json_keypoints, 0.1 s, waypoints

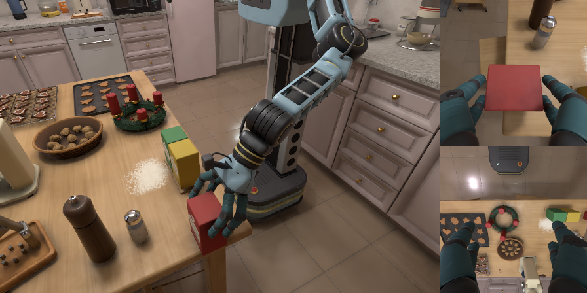R 485 49 426, 0 0 -100, 0 100 0, 112, tips 19 -66 131, 19 66 131, -19 66 131, -19 -66 131. L 572 574 89, 59 0 -81, 0 -100 0, 84, tips 19 50 132, 19 -50 132, -19 -50 132, -19 50 132. Camera 689 881 510, -34 -72 -61, -90 44 -3
{"right": {"points": [485.6, 48.9, 545.5, 485.4, -17.2, 425.7, 485.4, 114.5, 425.4], "thumb": [18.6, -65.8, 131.2], "index": [18.6, 65.7, 131.2], "middle": [-18.6, 65.7, 131.2], "ring": [-18.6, -65.7, 131.2]}, "left": {"points": [501.8, 574.4, 186.1, 572.5, 522.2, 89.1, 572.1, 626.5, 88.8], "thumb": [18.6, 50.4, 131.7], "index": [18.6, -50.0, 132.1], "middle": [-18.6, -50.0, 132.1], "ring": [-18.6, 50.0, 132.1]}}

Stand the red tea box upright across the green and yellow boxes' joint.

{"right": {"points": [485.2, 48.3, 545.6, 485.0, -17.6, 425.6, 485.1, 114.1, 425.5]}, "left": {"points": [506.4, 573.2, 175.6, 577.3, 520.4, 78.5, 576.7, 627.4, 78.8], "thumb": [18.6, 51.2, 131.2], "index": [18.6, -48.6, 132.2], "middle": [-18.6, -48.6, 132.2], "ring": [-18.6, 48.6, 132.2]}}
